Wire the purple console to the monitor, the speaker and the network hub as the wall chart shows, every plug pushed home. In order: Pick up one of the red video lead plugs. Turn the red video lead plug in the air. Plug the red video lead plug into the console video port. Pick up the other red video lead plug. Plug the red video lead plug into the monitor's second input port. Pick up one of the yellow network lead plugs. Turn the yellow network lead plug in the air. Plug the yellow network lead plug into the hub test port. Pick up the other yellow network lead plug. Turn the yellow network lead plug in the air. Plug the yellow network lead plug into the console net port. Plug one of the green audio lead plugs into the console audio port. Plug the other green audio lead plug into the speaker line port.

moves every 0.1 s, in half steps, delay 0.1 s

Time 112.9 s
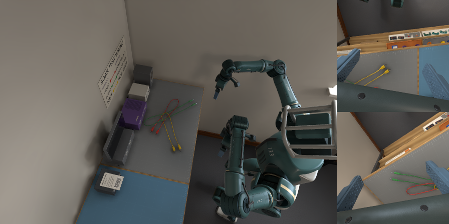C556 R589750456500600500447500415110e662707467 L578734357500600500447499415110e566692284

hold
B504500504
B515500515
B529500530
B543501543
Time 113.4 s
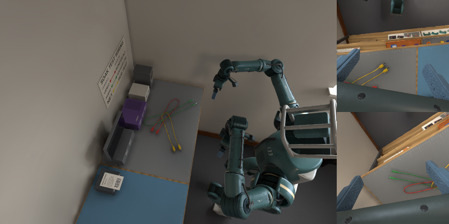C556 R583749455499600500449500414110e658707468 L575733356499600500450499413110e565692284

B553502552
B559502558
B560502560
B557502559
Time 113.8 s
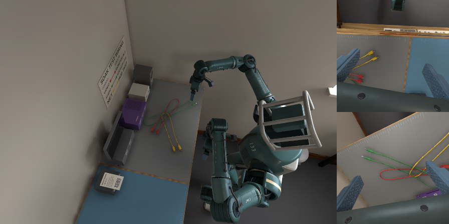C556 R545750452500600500464500407110e621707476 L553734353500600499464499407110e556692280

B551502552
B541502542
B528501529
B513500514
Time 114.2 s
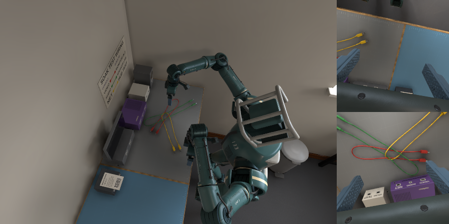C556 R512750443500600500478500402110e581707478 L534734346500600499478499402110e548692274

hold
hold
hold
hold
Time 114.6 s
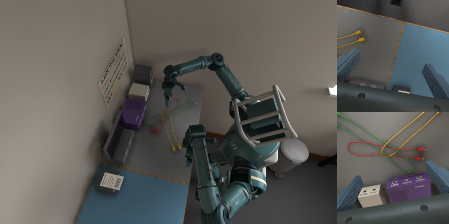C556 R510750442500600500479500402110e575707477 L534734345500600499480499402110e547692273

hold
hold
R491510513503512505460 L471504501503500512460
R480522527510528514460 L436510501504502526460
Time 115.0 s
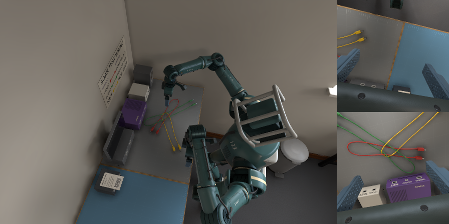C556 R510750442499600500478500402109e575707477 L533734345499600500480499402109e547692273

R468534545514548525460 L394514503506506544460
R458540557515564536460 L359508503508508560460e497514488
R453540559509572545460 L338494504508512574460e499514486
R452536555502576551460 L335476505505518581460e496518484
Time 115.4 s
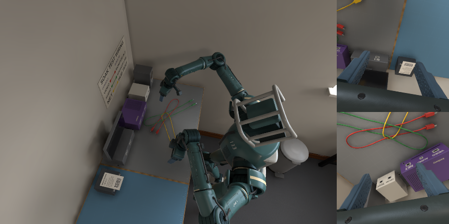C556 R502757453481597514442500419074e578709480 L508736346464593506476496403073e546695271

R453528544493574555465 L346458510502524584465e494522485
R454520532485570557500 L364442514498526587500e494524485
R460512520473566560500 L386428523494532588500e494524485
R466506512465564560500 L413422533488538585500e492526485
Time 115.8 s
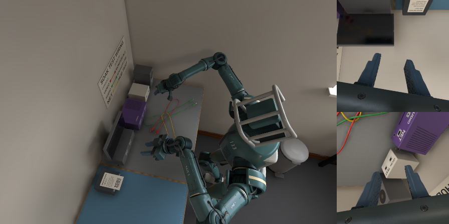C556 R492763461454585525415466460038e582712485 L477726349419556517465478409037e545699268

R471500507454562558500 L444420542482542587500e490530486
R476496502446560558500 L471426552478544586500
R484492502439558556500 L502436561473546583500
R493492504433556553500 L528452565466548580500
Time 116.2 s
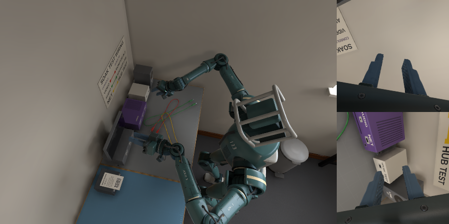C556 R486763463431569524433427516034e586719489 L467711359409506541463443426034e543705266

R500494508425558549500 L551472566460548582500
R508498517421558546500e534536521 L565494565456546581500
R519506528417560541500 L576522558449542578500
R530514538416562537500 L580548551443538578500e494554485
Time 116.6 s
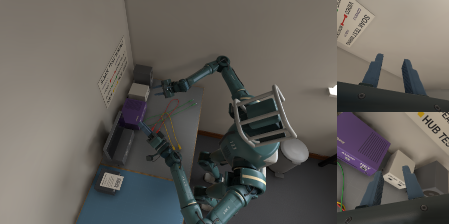C556 R487762465419554523480438576034e592727494 L478707373435477573487410459034e540716263

R540526546421562529500 L575572537439532579500e498554484
R545538551427558522500 L564596526434526578500e501564479
R544542547445548511500 L545618508428518577500e505572480
R536536539464534505500 L524632490424510576500
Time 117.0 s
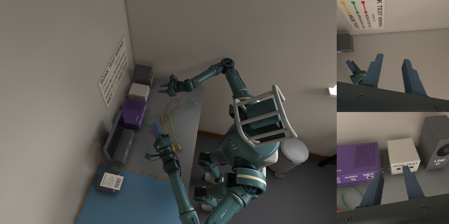C556 R496768475420552529527489596034e603735498 L493724380465488593537407502034e539728259

R522522522482518500500e515510503 L499634469422502570500e518528479
Re504502501 L483630455423498564500e520494481
L467622438424492560500e520500481
L452620419421486556500
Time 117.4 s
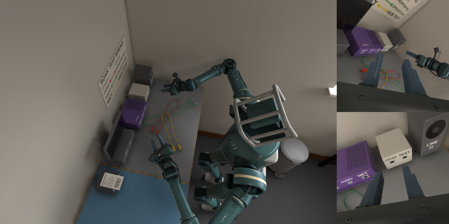C556 R499772479423555531538501593034e607737499 L492752372464524590576451543034e543735254

L449592418432484543500
L458562428449486529500
L475532455471490515500
L489510482
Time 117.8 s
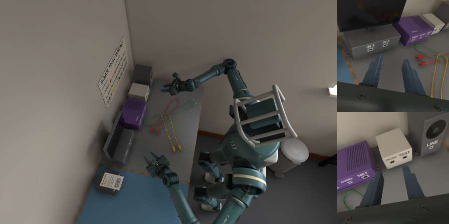C556 R499772479423555531538500593034e607737499 L482769355445547570578498563034e546737251

hold
hold
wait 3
L502500501
hold
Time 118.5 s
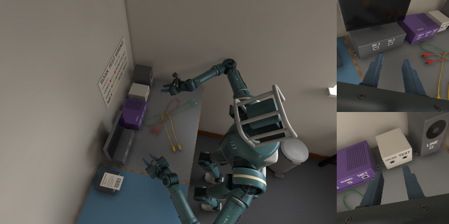C556 R499772479423555531538500593034e607737499 L482770355444547568577500564034e547737251

hold
R498506492499494496500 L501504504495506497500
R496510484498488492489 L503506505490512494490
R495514479498482490500 L504506507487518491500
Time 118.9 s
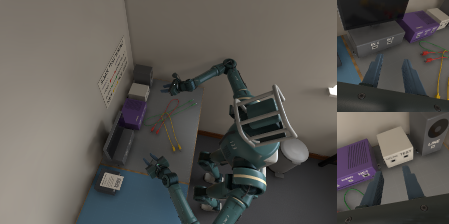C556 R499773478423557529535500594034e607737499 L482770355447550569579500561034e546737251

R494516475495480489500 L504508509486520491500
R494516475495478489500 L504510509484522492500
R493518473497474486500 L505512511483524490500e478486522
R491532455500460482500 L510516516477538489500e467488535
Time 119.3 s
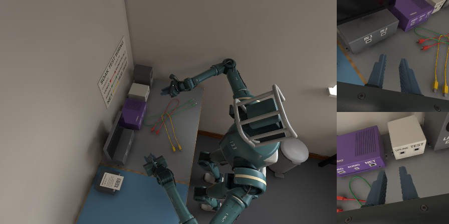C556 R498776473425564515520500598023e606737499 L483772357461561569587500548024e543733254

R489544437499446480500 L516522523473554490500e457500545
R486550425500438482500 L519526526480564495500e458510547
R487550423501434487500 L521528526489566498500e458522549
R488550418502432493500 L520526522502566501500e465538543
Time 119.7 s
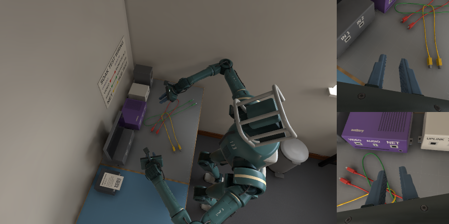C556 R495785459434574487480500598023e601736498 L486777361493573568599500511024e536733262

R487550421503432495500 L517524521516560500500e474546535
R489552420505432495500 L513522513534552494500
R490548424504434493500 L511516510547544489500
R491544430506440492500 L508514506553538483500
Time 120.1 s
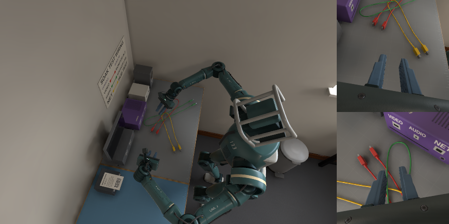C556 R492796442451577459436500577023e589740494 L490782365526561575595499469024e530743270

R492538442509450494500 L506512507556534476500
R496526460507464496500 L506512507551530473500
R498514476503478497500 L505512505543524475500
R499506488501490498500 L505508505533518482500
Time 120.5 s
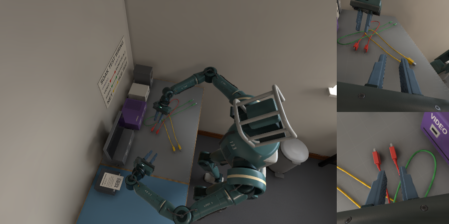C556 R491803431470581450414500551023e577745487 L491784367553522582584499446024e526759281

R499502496 L503504503520512489500
L502502501509506494500
hold
hold
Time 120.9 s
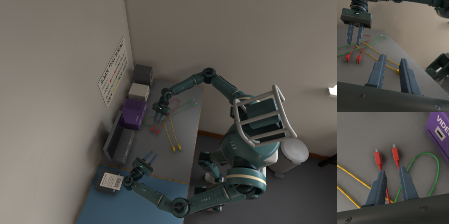C556 R491804430472582450413501549023e575745486 L492785367560506580580500440024e525765291

hold
R494506493
R486516485
R477528475
R470534468
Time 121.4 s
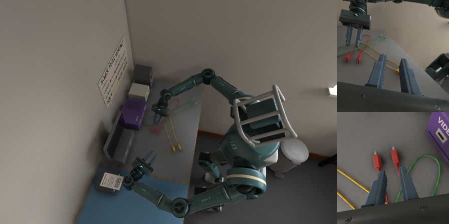C556 R489806428472582450413501549023e573746484 L492785367560507580580500440024e525765291

R472536470
R480534476
R488524484500500502500
R496514493
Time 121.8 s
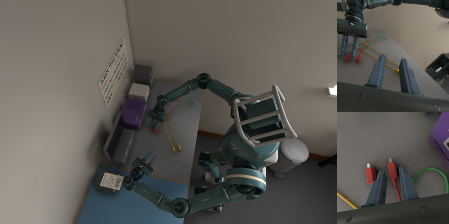C556 R484813422472582450413501549023e567750478 L492785367560507580580500440024e525765291

R500506498
hold
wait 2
R500498498
hold
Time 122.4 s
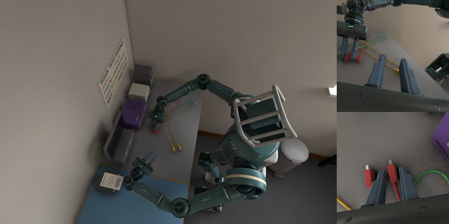C556 R483815421472582450413500549023e566751478 L492785367560507580580500440024e525765291

R498498499502498500500
R498500499502498500477
R500500500500500500500
hold
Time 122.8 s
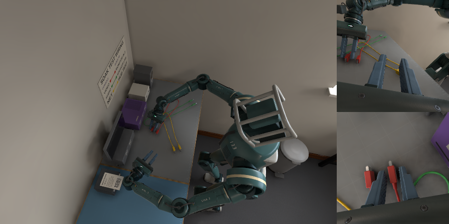C556 R483814421472582450413500549022e565751477 L492785367560507580580500440024e525765291

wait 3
R500500500
hold
hold
R502492500 L502500510
R504482499 L506500525
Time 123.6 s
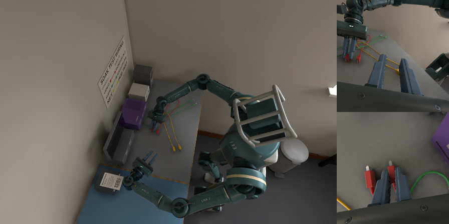C556 R483814421472582450413500549010e566751477 L492785367560507580580500440024e525765291

R510464500 L512500549
R521452501498502500500e520466522 L516500568
R538440505498504500500 L523498585
R557434507496506501500 L526498599
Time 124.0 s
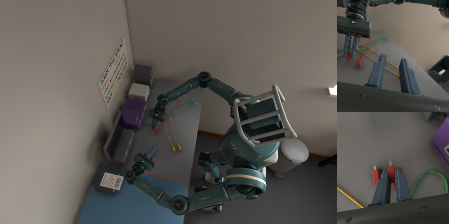C556 R486807421471582450413500549010e568747480 L494785377560507580580500440024e524766295

R579434510494510501500 L526500607
R590438513495512503500 L527500604e491502558
R587446512495510503500 L527500594
R577454510494508501500 L527500584
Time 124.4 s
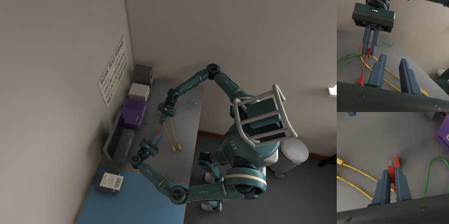C556 R501794423466579450417499556010e583739491 L500785398560507580580500440024e523767307

R555466507496506501500 L522500567
R534480504498504500500 L522502548
R515492501 L515502527
L508502515
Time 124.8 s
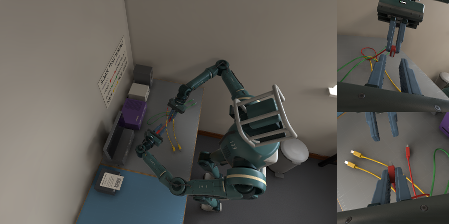C556 R513786425462577449420500560010e595737496 L505785413560507580580501440024e523767316

L503500505
hold
hold
hold
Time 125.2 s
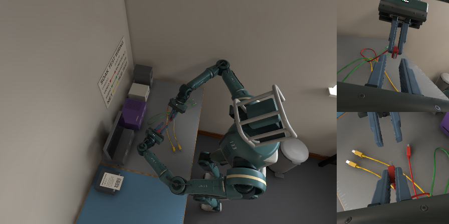C556 R514786425462578449420500560010e596737496 L507785415560507580580501440024e524768316

hold
R500498500
hold
L500500498
hold
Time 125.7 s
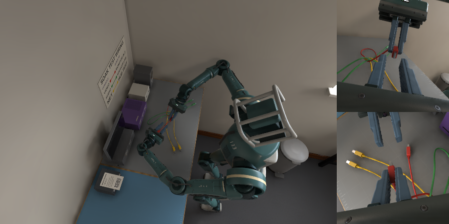C556 R514786425462578449420500560010e596737496 L507785415560507580580501440024e524768316

hold
hold
L505502505
L511504510
L518504516
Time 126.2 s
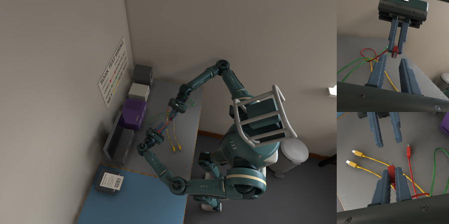C556 R514786425462578449420500560010e596737496 L507785415560507580580501440024e524768316

L521504520500500498500
L519504520
L514504517
L512502514
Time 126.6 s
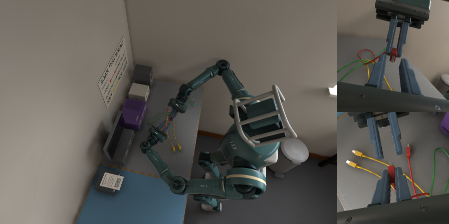C556 R514786425462578449420500560010e596737496 L511786419560507580580500440024e524769317

L506500509
L503500503
L500500502
L500500500500500500476
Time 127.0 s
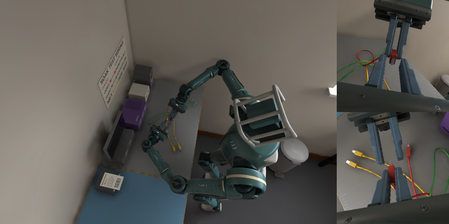C556 R514786425462578449420500560010e596737496 L512786421560507580580500440024e525770318

hold
hold
hold
hold
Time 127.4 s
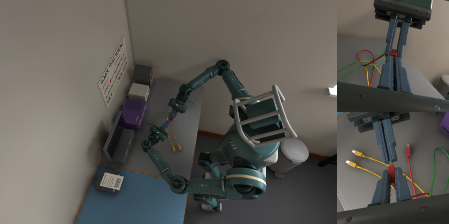C556 R514786425462578449420500560010e596737496 L512786421560507580580500440000e525770318

hold
hold
hold
hold
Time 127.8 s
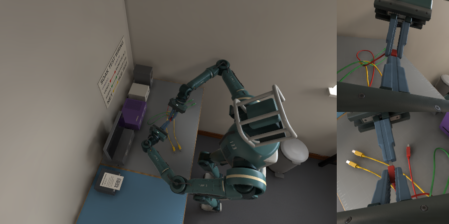C556 R514786425462578449420500560010e596737496 L512786421560507580580500440000e525770318

L500500502500500500520
hold
R500500500
L502500500
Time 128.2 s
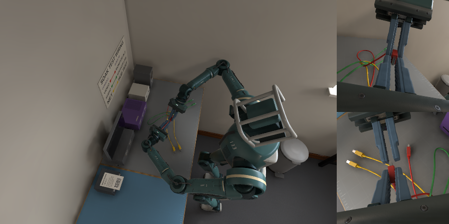C556 R514786425462578449420500560010e596737496 L512786421560507580580500440014e525770318

hold
L500502502
L503504505
L506504507
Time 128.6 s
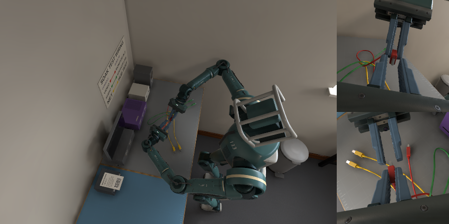C556 R514786425462578449420500560010e596737496 L513786421560507580580500440020e525770318

L508504506
hold
L500502502
L500502500500500500480
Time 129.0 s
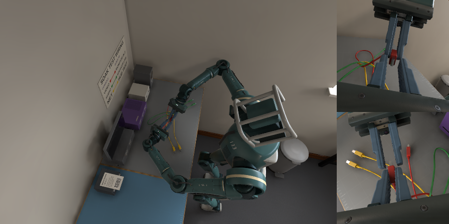C556 R514786425462578449420500560010e596737496 L514787422560507580580500440020e525770319

hold
hold
hold
hold
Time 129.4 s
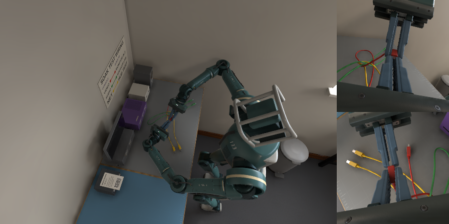C556 R514786425462578449420500560010e596737496 L514787422560507580580500440004e525770319

hold
R500500500500502500523
hold
hold
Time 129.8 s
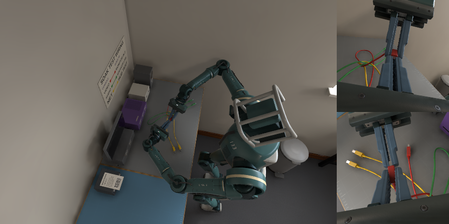C556 R514786425462578450420500560014e596737497 L514787422560507580580500440003e525770319

hold
hold
hold
R500500502
R503498505
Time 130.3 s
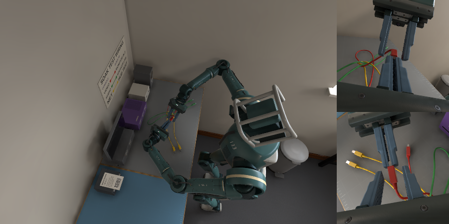C556 R514786425462578450420500560033e596737497 L514787422560507580580500440003e525770319

R509498512 L500500500497500497500
R515496521 L500498500485498481500
R521494528 L500498500472498461500
R524492529 L500500500456496439500e492480502
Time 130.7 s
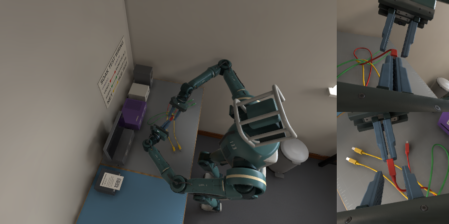C556 R516785428462577450420500560033e599737497 L514787422560507580580488442003e525770319

R521492528 L500500502444494421500
R515494519 L500500500439494416500
R511498512 L500500500438494414500
L500500500438494414500
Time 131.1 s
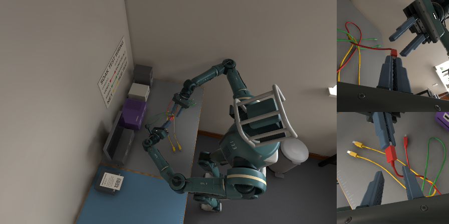C556 R520784433462577450420500560033e606737499 L514787422560507580557426464003e523766319

L500500500441494420500
L500500500453496435500
L500500500468496454500e494484501
L500500500484498477500
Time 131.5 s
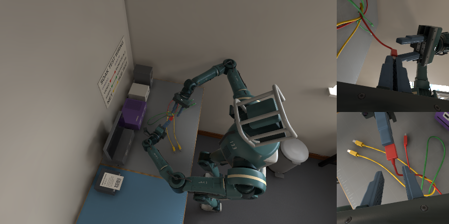C556 R521784434462577450420500560033e607738499 L514787422560507580510400501003e522763319

hold
hold
hold
R495500495
R487500487e483488496
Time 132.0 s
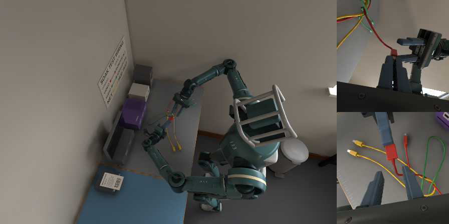C556 R521784434462578450420500560033e607738499 L514787422560507580504400505003e522761319

R478502477500498500500e468488493
R472502470
R476508471
R480510476
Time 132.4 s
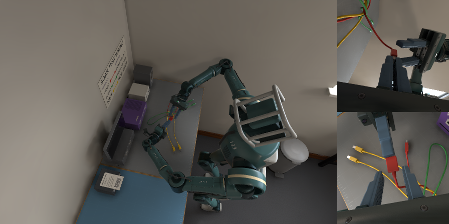C556 R516784428462578449420500559033e600736498 L514787422560507580504400505003e522761319

R488508484
R494506491
R498504499
hold
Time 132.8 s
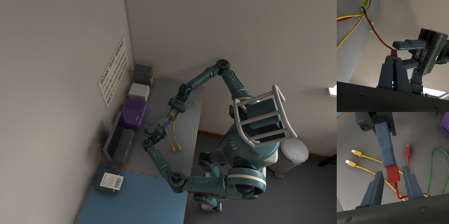C556 R514786426462578449420500559033e596736496 L514787422560507580504400505003e522761319

hold
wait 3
R500498500500500500467
hold
hold
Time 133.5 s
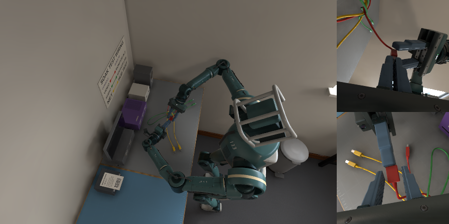C556 R513786426462578449420500560026e596736496 L514787422560507580504400505003e522761319

hold
hold
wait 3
L500500500498500500523
hold
